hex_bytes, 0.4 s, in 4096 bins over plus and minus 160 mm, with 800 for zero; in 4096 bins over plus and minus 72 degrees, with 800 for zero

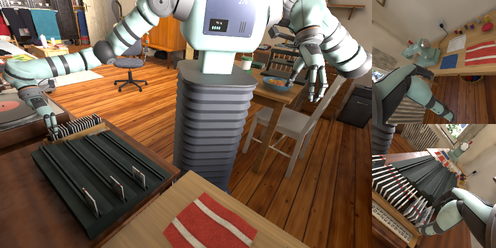R -444 391 545, -1 100 0, 76 0 -64, 35, tips 14 6 105, 13 70 105, 5 38 53. L 312 157 462, 0 100 0, -13 0 99, 81, tips 13 10 103, 18 -89 104, 3 -90 105. Base. Camera 1217, 4 52 85, 100 -7 0

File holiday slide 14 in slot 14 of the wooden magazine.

8669F17368008008008437F380B80180081C8008007F785E800800800800800800000800800800800800800800800800800800800
